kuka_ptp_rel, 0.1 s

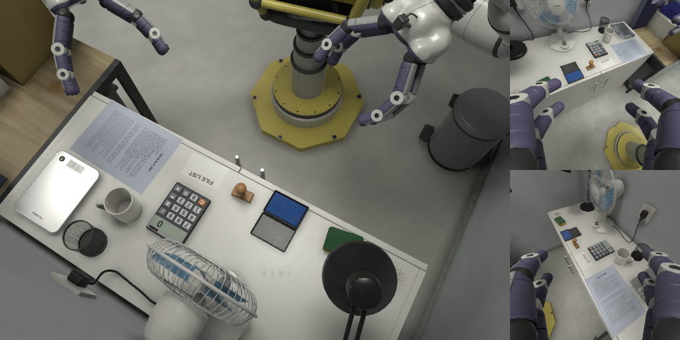R joints 104 53 -47 102 -79 86 -84, 727 -297 338, 53 58 -62, 75 -66 3, 202, tips 29 -117 235, 29 116 235, -29 116 235, -29 -116 235. L joints 113 55 -54 114 -72 87 -58, 609 245 317, 48 -53 -70, -64 -76 14, 155, tips 29 94 235, 29 -87 235, -29 -87 235, -29 87 235. Torso joints 299. Camera 1163 274 1116, -34 -19 -92, -34 94 -7

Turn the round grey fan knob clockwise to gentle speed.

R: PTP_REL {A1 -0.09, A2 0.03, A3 0.00, A4 -0.06, A5 0.01, A6 -0.04, A7 -0.09}
L: PTP_REL {A1 0.17, A2 -2.12, A3 -1.81, A4 -0.55, A5 -3.41, A6 0.21, A7 3.24}
L: GRIP(138.6)
L: SET_thumb({thumb_x 0.0, thumb_y -2.8, thumb_z 0.0})
L: SET_index({index_x 0.0, index_y 3.8, index_z 0.0})
L: SET_middle({middle_x 0.0, middle_y 3.8, middle_z 0.0})
L: SET_ring({ring_x 0.0, ring_y -3.8, ring_z 0.0})
